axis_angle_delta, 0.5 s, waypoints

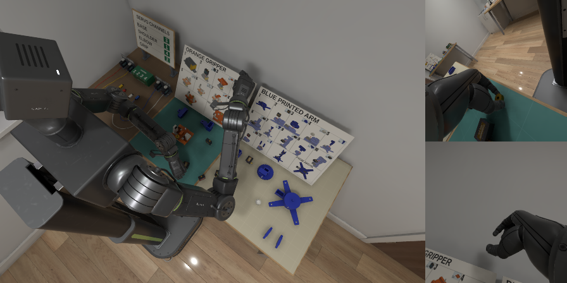R 583 -147 391, 63 56 -54, 68 -7 73, 11, tips 13 23 104, 13 56 105, 6 36 62, -9 33 56, -18 34 49. L 210 -85 13, 0 0 -100, 46 89 0, 4, tips 12 -27 105, 13 -52 106, 6 -37 58, -9 -34 52, -18 -33 47. Base. Camera 80 -445 1049, 32 29 -90, 61 -79 -4

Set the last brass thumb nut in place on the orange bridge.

right position: 0.0 0.0 0.0; rotation: -0.56 -0.82 -0.06 0.1; gripper: 1.1; thumb: 0.0 0.0 0.0; index: 0.0 -0.1 0.0; middle: -0.1 0.0 0.0; ring: 0.0 0.1 -0.1; little: 0.0 0.0 0.0
left position: 0.0 0.0 2.7; rotation: -0.35 0.61 0.71 0.1; gripper: 0.0; thumb: 0.1 -1.0 -0.3; index: 0.1 1.0 -0.3; middle: 0.0 0.0 -0.3; ring: 0.0 -0.1 -0.3; little: 0.1 -0.1 -0.2
base: 0.0 0.0 0.0
